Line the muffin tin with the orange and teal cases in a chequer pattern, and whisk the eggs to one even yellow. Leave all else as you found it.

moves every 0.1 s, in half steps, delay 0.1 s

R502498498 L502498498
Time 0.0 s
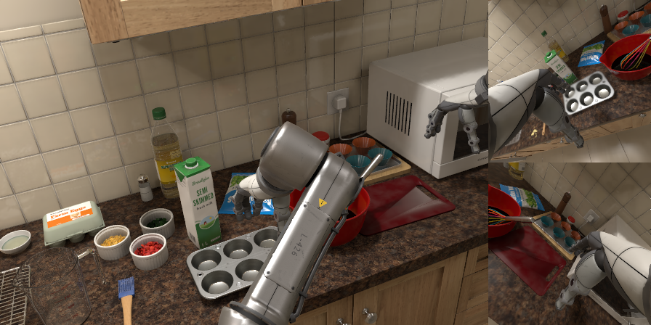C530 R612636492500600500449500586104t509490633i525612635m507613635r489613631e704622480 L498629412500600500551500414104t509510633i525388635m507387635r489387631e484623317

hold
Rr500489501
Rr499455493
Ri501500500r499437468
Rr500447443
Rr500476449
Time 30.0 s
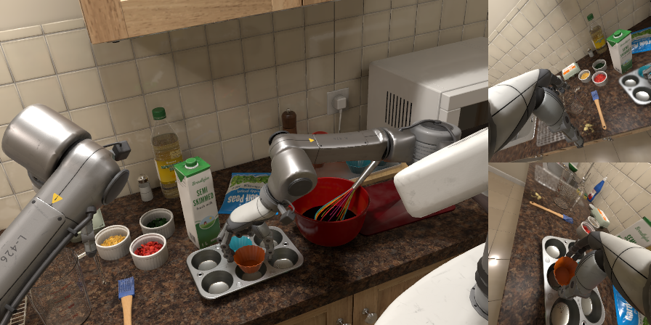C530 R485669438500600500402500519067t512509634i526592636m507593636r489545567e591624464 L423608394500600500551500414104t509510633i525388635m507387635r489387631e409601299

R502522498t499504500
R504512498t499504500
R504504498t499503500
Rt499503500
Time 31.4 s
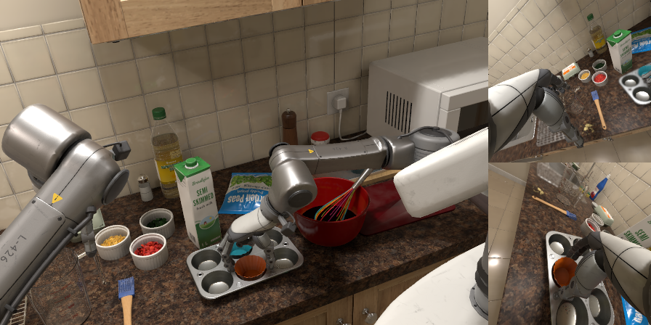C530 R485674437500600500402500519072t511507634i526594636m507596636r489545567e591627464 L423608394500600500551500414104t509510633i525388635m507387635r489387631e409601299

Rt498490500i500510500m500509500r500499503
Rt499493500r500499503
Rr500500502
hold
Rr500500501
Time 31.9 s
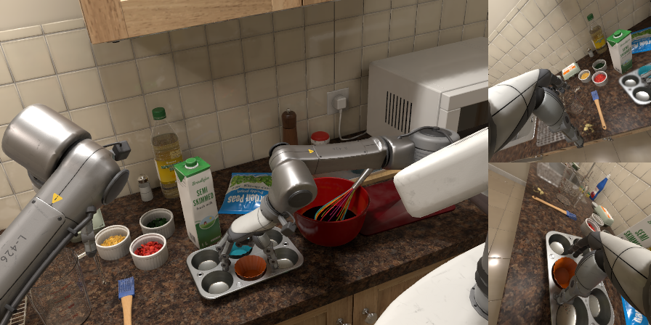C530 R485674437500600500402500519093t510496634i526605636m507605636r489544571e591627464 L423608394500600500551500414104t509510633i525388635m507387635r489387631e409601299

hold
R502488500
R502468500500502500500
R510442507500510500500
R521420517500520500500
R536412534500530500500e522452505
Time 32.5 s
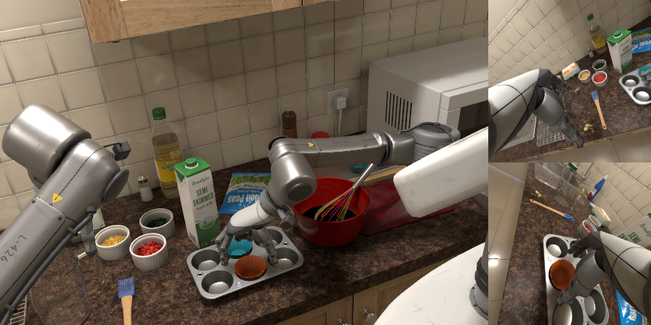C530 R485668438500600500402500522093t510496634i526605636m507605636r489543571e591623464 L423608394500600500551500414104t509510633i525388635m507387635r489387631e409601299

R549418551500534500500
R561434563500534500500
R568444572500534500500
R574456574500534498500
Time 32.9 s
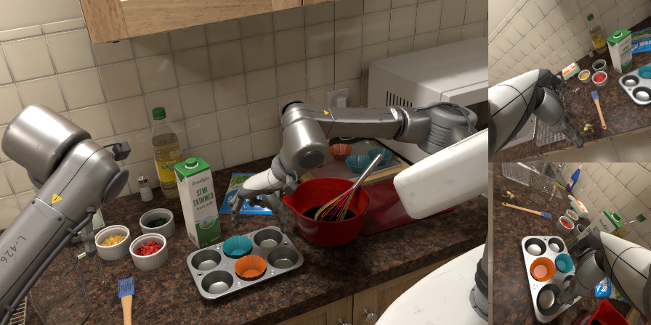C530 R496651450499600500411500546093t510496634i526605636m507605636r489543571e603612465 L423608394500600500551500414104t509510633i525388635m507387635r489387631e409601299

R574464576500534498500
R574468578500534498500
R576474580500534500500
R576480580500534500500
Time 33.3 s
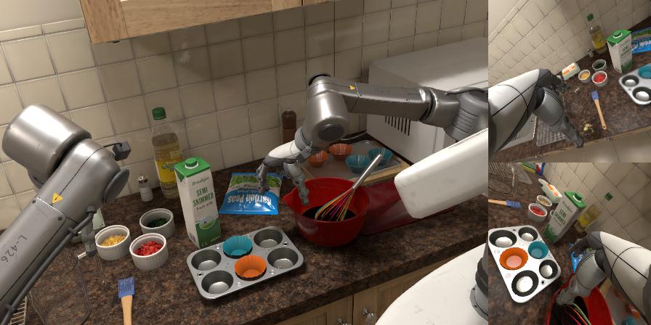C530 R511643466500600499425500566093t510496634i526605636m507605636r489543571e617606464 L423608394500600500551500414104t509510633i525388635m507387635r489387631e409601299

R578484580500534498500
R578486580502534498500
R576490580502534500500
R576492582502534500500
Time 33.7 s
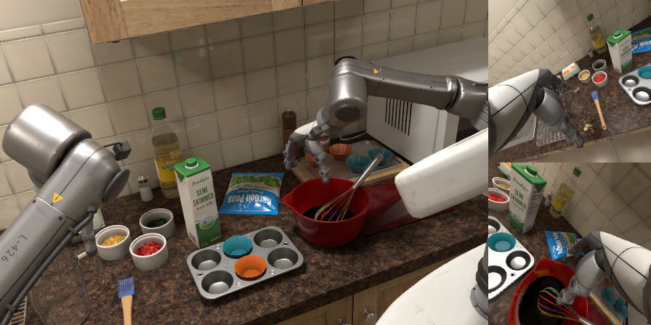C530 R524641481500600499441500581093t510496634i526605636m507605636r489543571e626604462 L423608394500600500551500414104t509510633i525388635m507387635r489387631e409601299

R578494582500534498500
R578498580500534498500
R576502578500534500500
R576504580502534500500
